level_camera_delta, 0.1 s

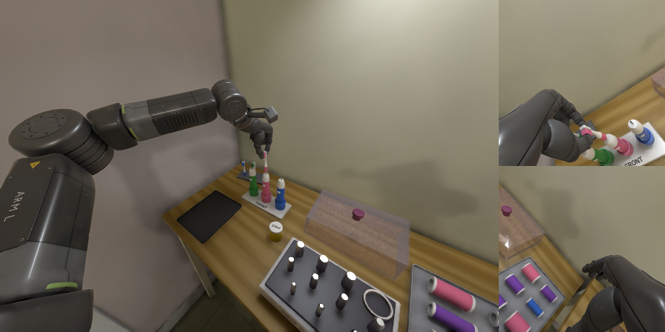R 464 242 30, 0 100 0, 41 0 91, 96, tips 15 -12 123, 21 106 124, 4 106 125, -13 107 122, -28 104 102. L 28 272 479, 3 100 4, -61 5 -79, 2, tips 16 -35 124, 16 -59 125, 7 -45 62, -10 -43 56, -22 -42 51. Base. Head 24 25. Camera 500, -4 55 83, 100 7 0

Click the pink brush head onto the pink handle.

R500500500 L501507501500500500498t505467484i506533482m500500501r500500501l501500501 B500500500
